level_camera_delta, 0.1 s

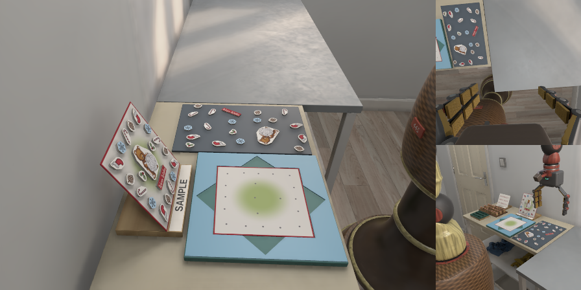R 279 193 908, 0 100 0, 8 0 100, 132. Camera 495, 0 63 78, 100 0 0

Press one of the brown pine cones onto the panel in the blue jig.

R482527472500499500460
